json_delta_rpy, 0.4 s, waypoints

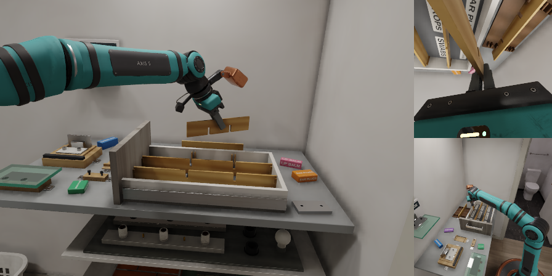R 710 -417 157, 31 -45 -84, 83 56 0, 5. Base. Camera -139 -471 398, 94 11 -32, 13 -99 3

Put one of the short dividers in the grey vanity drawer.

{"arm": {"position": {"x": -64.3, "y": -23.1, "z": 8.1}, "rotation": {"roll": -0.4, "pitch": -0.2, "yaw": 30.3}, "grip": 0.00}, "base": {"forward": 0.0, "left": 0.1, "turn_left": 0.0}}
